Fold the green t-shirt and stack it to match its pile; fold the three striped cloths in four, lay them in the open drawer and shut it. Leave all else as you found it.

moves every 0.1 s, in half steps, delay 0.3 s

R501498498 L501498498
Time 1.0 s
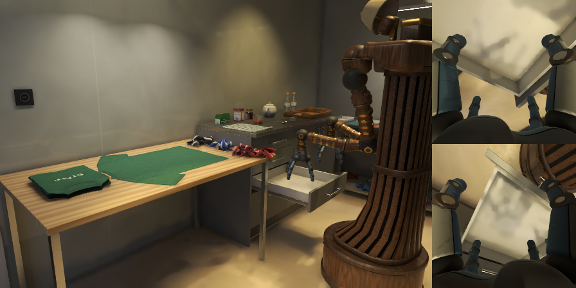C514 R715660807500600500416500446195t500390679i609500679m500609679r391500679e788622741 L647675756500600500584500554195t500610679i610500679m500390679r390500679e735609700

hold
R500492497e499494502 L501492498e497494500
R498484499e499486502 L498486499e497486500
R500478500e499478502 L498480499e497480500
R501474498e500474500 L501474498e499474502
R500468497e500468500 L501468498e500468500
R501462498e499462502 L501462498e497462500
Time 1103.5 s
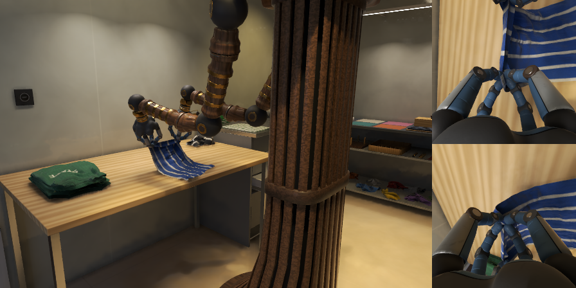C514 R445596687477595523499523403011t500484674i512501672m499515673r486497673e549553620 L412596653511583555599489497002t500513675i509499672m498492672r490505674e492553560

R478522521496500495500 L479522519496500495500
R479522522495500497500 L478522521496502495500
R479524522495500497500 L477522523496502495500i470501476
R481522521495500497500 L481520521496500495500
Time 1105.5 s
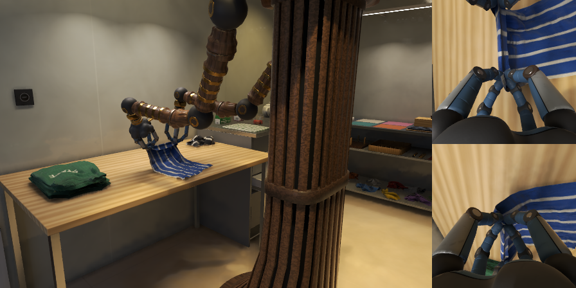C514 R440600693484598515503515401011t500484674i512501672m499515673r486498673e540547627 L408600658519584551598486486002t500513675i509499672m499492672r490505674e485548567

R523488482500496497500 L528488478507520510500
R524490480497496498500 L528490478507520510500
R523490482 L528490478510522510500
R523488482500498497500 L526490477510522510500
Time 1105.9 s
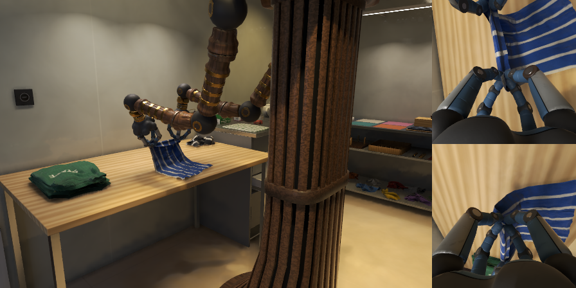C514 R445595689484598514506515401011t500484674i512501672m499515673r486498673e544549625 L414595653520583553597493475002t500513675i509500672m499492672r490505674e489552561

R523490482500496497500 L526490477507520510500
R523490482497496498500 L526490477507520510500
R523496482497496498500 L527498475509520509500
R524510480498496496500 L528510478509520509500
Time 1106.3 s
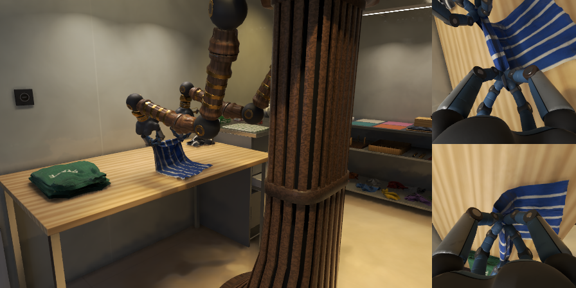C514 R450593684485598512509514401011t500484674i512501672m499515673r486498673e547551623 L421593648522581555591504458001t500513675i509500672m499492672r489504674e492556554

R525520479496496495500 L529520476509520509500
R524522480496496495500 L530524475509520509500
R524522480496496495500e508506489 L529522476510520507500
R525522479496496495500 L529522476510520507500
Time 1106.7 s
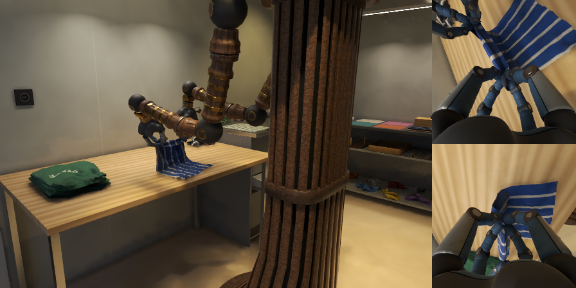C514 R455593680487599510512512401011t500484674i512501672m499515673r486498673e551553622 L426593643524579557583514446001t500513675i510501672m499492672r489504674e495559546

R524522480496498495500 L529522474509518509500
R524522480496498495500 L529522476509518509500
R525522479496496495500 L529522476510520507500
R524522480498496496500 L529522476510520507500
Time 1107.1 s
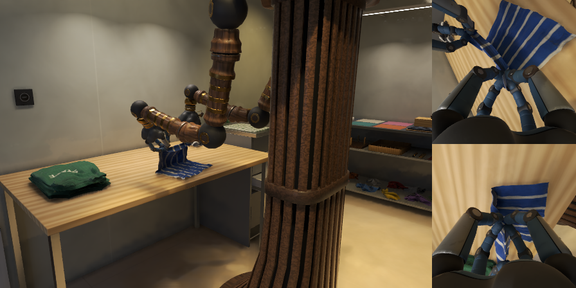C514 R460598675490599507515509402011t500484674i512501672m499515673r486498673e554555619 L433598638528577558572523435001t500513675i510501672m500493672r489504674e497561537

R524522480496496495500 L529522476509518509500
R524522480496496495500 L529522476508516506500
R524522480496496495500 L529524476509516504500
R524524480495496494500 L529524476509516504500
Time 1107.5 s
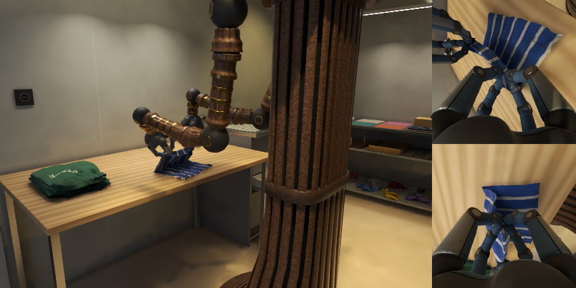C514 R465603672493600505517506402011t500484674i512501672m499515673r486498673e558557617 L438602633531575559562531428001t500513675i510501672m500493672r489504674e500563529

R526524481496496492500 L530524475508516506500
R526524481496498492500 L529524476508516506500
R525524479495498494500 L529524476509516504500
R525524479495496494500 L529524476508516503500
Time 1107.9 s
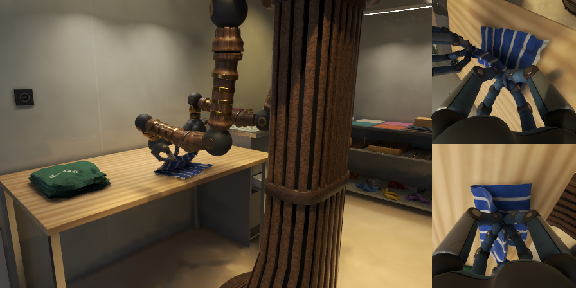C514 R470608667497600502521502402011t500484674i512501672m499515673r486498673e562559616 L445608628535572559550539423001t500513675i510501673m500493672r489504674e502564521

R519518484 L521518481505512503500
R509506494 L511506491
R503500500498500499500
hold
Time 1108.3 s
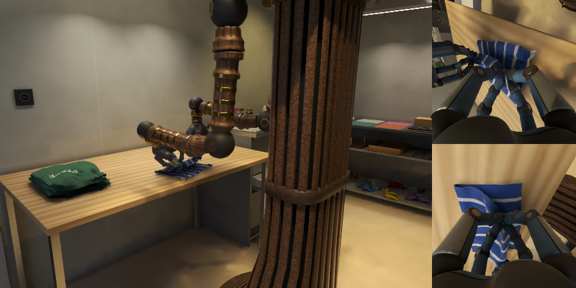C514 R476615662503600498523497403011t500484674i512501672m499515673r486498673e565560614 L452614622540570559538546420001t500513675i510501673m500493672r490504674e504564515

hold
hold
R503496500
L503498500
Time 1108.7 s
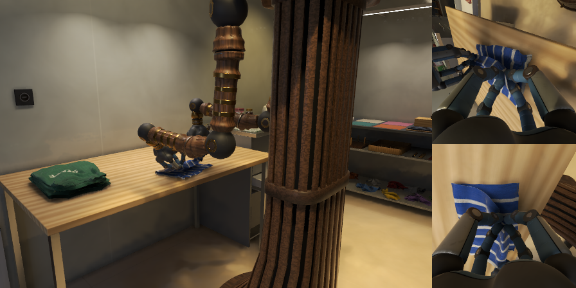C514 R477616661504600497523496403011t500484674i512501672m499515673r486498673e565560614 L453615621541570559536547419001t500513675i510501673m500493672r490504674e505565513

R503496500 L503498500
hold
hold
hold
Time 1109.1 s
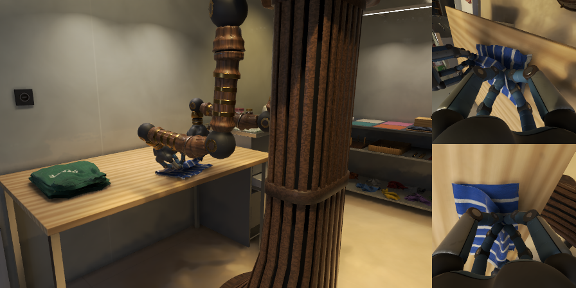C514 R477615661504600497523496403011t500484674i512501672m499515673r486498673e565560614 L453615621541570559536547419001t500513675i510501673m500493672r490504674e505565513

R508504499 L509502494502500501500
R515508496498500499500 L515506489503500502500
R518508496497500498500 L516508487
R517506497495500497500 L516508487504498501500
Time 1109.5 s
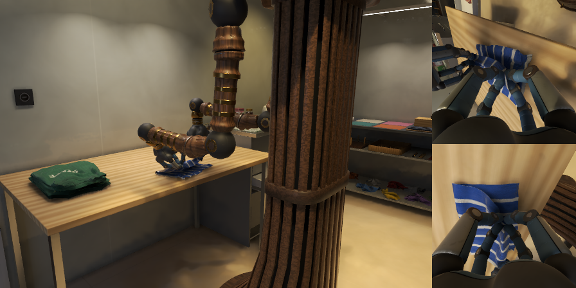C514 R477615661504600497523496403011t500484674i512501672m499515673r486498673e565560614 L453615621541569559536547419001t500513675i510501673m500493672r490504674e505565513

R516508499 L518510488504498501500e502498470
R516508499497500498500 L518510488
R517508497495500497500 L515508489503500502500
R517510497 L516508487503498502500
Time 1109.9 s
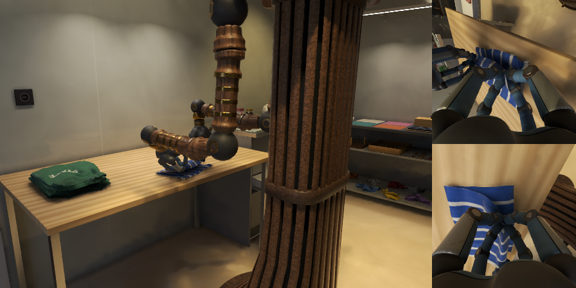C514 R481617661506600494523493403011t500484674i512501672m499515673r486498673e566560614 L456617619540569561536549421001t500513675i510502673m500493672r489504674e506564508

R517510497498500496500 L516510487504498501500
R516508499498500496500 L515510489
R506508502502500501500 L507510493502500501500
R499512504504500505500 L500510497
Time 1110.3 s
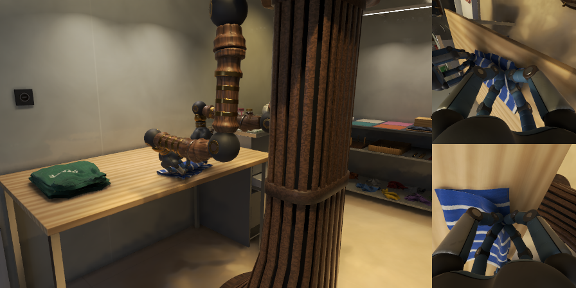C514 R484620660508599492523490403011t500484674i512501672m499515673r486498673e568560614 L460620617539568563536551422001t500513675i510502673m500493672r489504674e507564501

R495512507505500506500 L498510499
R497512508507500507500 L497508500
R495514507507500507500 L497508500
R495514507507500507500 L496508499
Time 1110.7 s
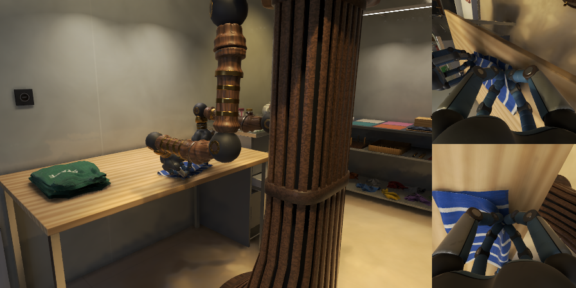C514 R484622660507599492523491403012t500484674i512501672m498515673r486498673e569561613 L461622616538567563536552423001t500513675i510502673m500493672r489504674e508563498

R495512507508500506500 L496510499
R497512505508500506500r531502477 L496508499
L498504499
R502500504
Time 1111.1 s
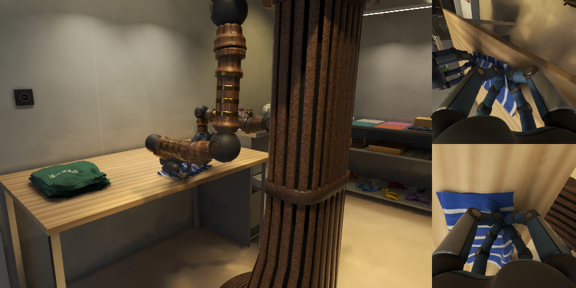C514 R483626662502600497524497403012t500484674i512501672m498515673r486498673e571562612 L460624616538567564536552423001t500513675i510502673m500493672r489504674e508564499

hold
hold
R503502502
R504504505t500520486i472499479m502471479r528502479
R505504506t500515491i479499486m502478486r522502486
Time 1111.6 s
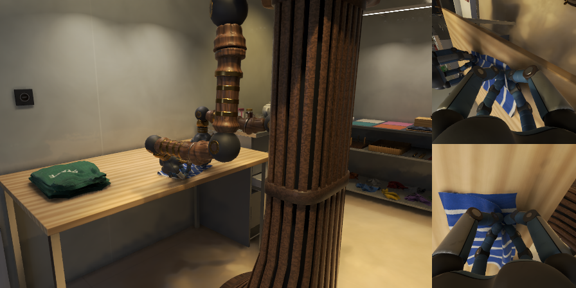C514 R482627662500600500524500403012t500484674i512501672m498515673r486498673e573562611 L460625617538567564536552423001t500513675i510502673m500493672r489504674e508564500

R505502506t500512493i483499489m502482489r518502489
R507502507t500507496i490499494m502488494r511502494
R507502510t500497501i504499501m502501501r498503501
R508500513t500488504i515499505m503512505r486502505
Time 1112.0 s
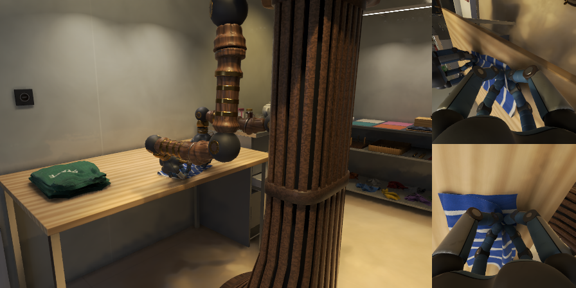C514 R482628663500600500524500403012t500484674i512501673m498516673r486498673e573562611 L460625617538567564536553423001t500513675i510501673m500493672r489504674e508564500

R508500513t500489504i515499505r486502505
R506500509t500484504i518499505m502515504r482501505 L500498497
R504498508t500495501i507500502m500506501r493500502
R506498509t500493501i507500501m500507501r493500501
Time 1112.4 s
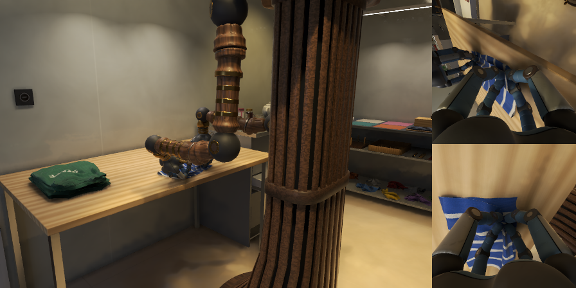C514 R483628665500600500524500403019t500481676i517500675m498519676r483500675e573562612 L460626617538567564536552423001t500513675i510502673m500493672r490504674e508564500

R507500507t500499500i502500500m500502500r498500500
R507500507t500495500i506500500m500506500r494500500
R506500509t500499500i502500500m500502500r498500500
R506500509t500494500i506500500m500506500r494500500
